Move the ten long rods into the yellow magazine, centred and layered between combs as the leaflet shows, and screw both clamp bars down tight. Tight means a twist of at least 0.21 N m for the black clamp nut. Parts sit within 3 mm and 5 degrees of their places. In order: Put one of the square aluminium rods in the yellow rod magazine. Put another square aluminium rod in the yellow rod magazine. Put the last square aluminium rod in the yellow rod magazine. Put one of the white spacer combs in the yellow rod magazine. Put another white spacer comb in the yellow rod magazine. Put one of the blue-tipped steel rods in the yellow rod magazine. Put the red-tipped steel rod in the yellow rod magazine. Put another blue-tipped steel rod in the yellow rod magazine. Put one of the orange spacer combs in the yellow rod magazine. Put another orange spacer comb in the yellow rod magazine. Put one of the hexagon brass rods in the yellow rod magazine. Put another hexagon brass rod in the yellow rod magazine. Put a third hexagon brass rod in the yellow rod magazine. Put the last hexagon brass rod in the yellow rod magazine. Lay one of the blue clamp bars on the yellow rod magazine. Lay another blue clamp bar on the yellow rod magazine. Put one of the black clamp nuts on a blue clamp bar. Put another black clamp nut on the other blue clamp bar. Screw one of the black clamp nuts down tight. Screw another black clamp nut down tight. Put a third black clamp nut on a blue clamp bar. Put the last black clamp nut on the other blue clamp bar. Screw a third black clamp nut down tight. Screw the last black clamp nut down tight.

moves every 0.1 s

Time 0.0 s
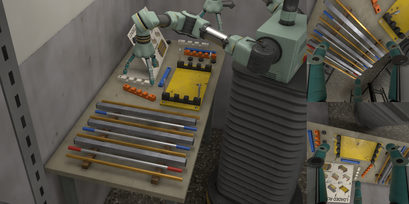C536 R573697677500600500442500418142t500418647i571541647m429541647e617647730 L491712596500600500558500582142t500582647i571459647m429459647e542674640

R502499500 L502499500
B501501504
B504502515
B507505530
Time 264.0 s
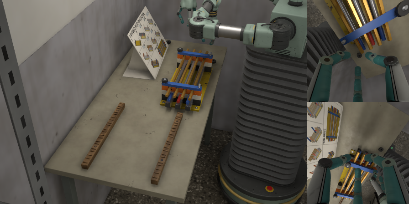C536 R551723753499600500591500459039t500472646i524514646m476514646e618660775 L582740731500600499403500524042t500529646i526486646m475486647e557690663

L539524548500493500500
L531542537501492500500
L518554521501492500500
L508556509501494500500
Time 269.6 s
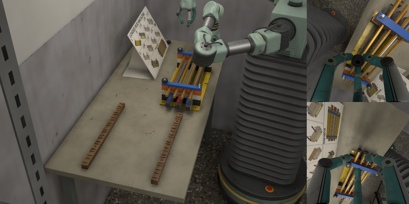C536 R550723752499600500591500459039t500472646i524514646m476514646e618660775 L570728660500600500427500431026t500521646i519489646m482490646e556690598

L486485436499485500500
L488487444499487500500
L490489457500489500500
L493492469500492500500
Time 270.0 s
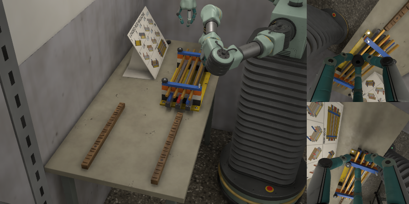C536 R550723752499600500591501459039t500472646i524514646m476514646e618660775 L565724640500600501439501420026t500521646i518489646m482491646e568686575

L496494481499495500500
L499496489m513507493
L500497495
hold
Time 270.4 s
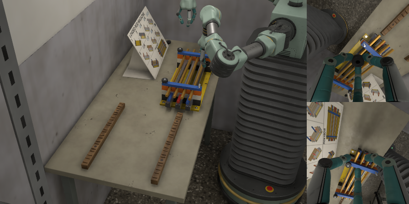C536 R550723752499600500591500459039t500472646i524514646m476514646e618660775 L564723636501600500442500419025t500521646i518489646m483490646e572686570

hold
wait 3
L502499502
L502499503
hold
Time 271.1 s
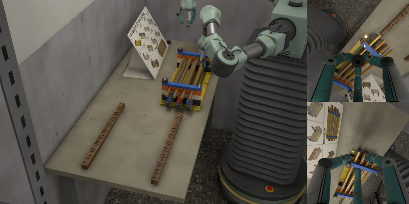C536 R550723752499600500591500459039t500472646i524514646m476514646e618660775 L564723636500600500442500419025t500521646i518489646m483490646e572686570

L502498501
hold
hold
B502499504
B508494516
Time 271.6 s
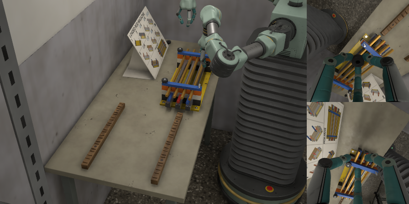C536 R549723752499600500592501460039t500472646i524514646m476514646e618660775 L565723636500600500442500418025t500521646i518489646m483490646e572686570

B516487534
B524481550
B530478560
B531477562
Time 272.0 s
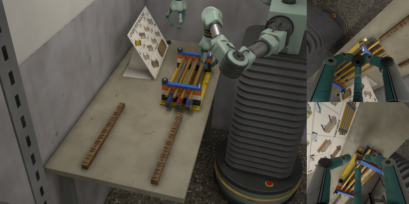C536 R533723744499600499597500474039t500472646i524514646m476514646e600661776 L565723632500600500455500411025t500521646i518489646m483490646e580686568

B528479556
B522484544
B513491527
hold
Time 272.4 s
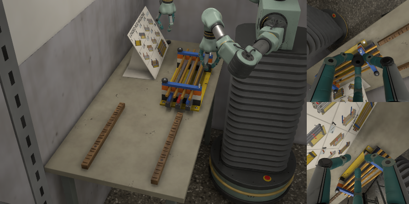C536 R521724737500600500599500485039t500472646i524514646m476514646e581660776 L565723629501600500465500406025t500521646i518489646m483490646e590686566

hold
hold
hold
hold
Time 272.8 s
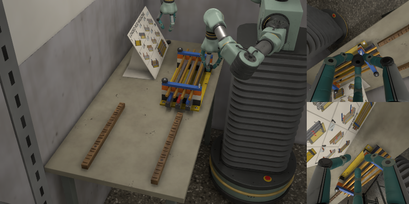C536 R522723736499600500599501485039t500472646i524514646m476514646e581660776 L566723628500600500465500406025t500521646i518489646m483490646e590686566

hold
hold
hold
hold
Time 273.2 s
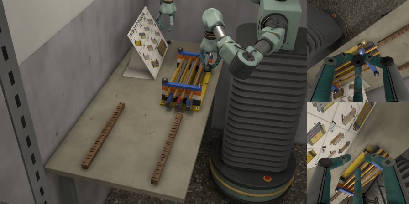C536 R521723736500600500599500485039t500472646i524514646m476514646e581660776 L566723628501600500465500406025t500521646i518489646m483490646e590686567

hold
hold
R502504513t500499500i502501500m498501500
R503509525
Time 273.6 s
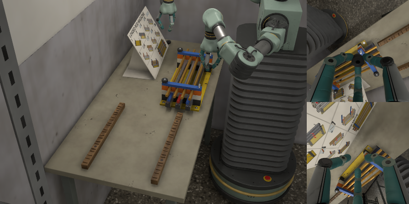C536 R522724738499600500599500485041t500472646i524514646m476514646e581660776 L566723628501600500465500406025t500521646i518489646m483490646e590686567

R504516543
R506521555500499500500
R506526566
R506527570500499500500
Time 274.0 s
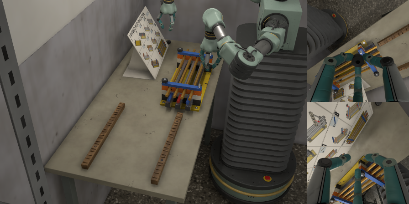C536 R523732759500600500599500485043t500471646i525515646m475515646e586664789 L566723628500600500465500406025t500521646i518489646m483490646e590686567

R506528571500499500500 Li488509494m512507495
R506528571
R506528571500499500500
R507528572
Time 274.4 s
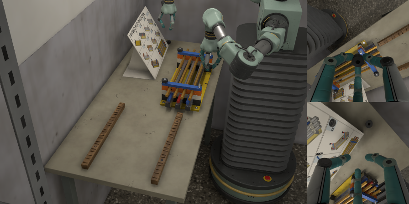C536 R525743785500600499599500487043t500471646i526515646m475515646e592672802 L566723628501600500465500406026t500521646i519490646m483490647e590686566

R507529571500499500500
R506531567
R505540551501499500500
R503546532
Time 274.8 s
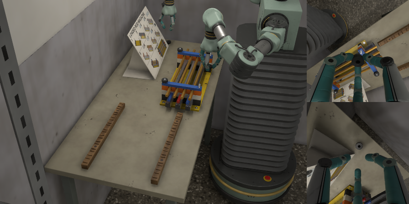C536 R527757807500600499599500488043t500471646i526515646m475515646e596680809 L566723629500600500465500406026t500521646i519490646m483490647e590686566

R502544513501499501500
R501535504
R502522500
R502513500
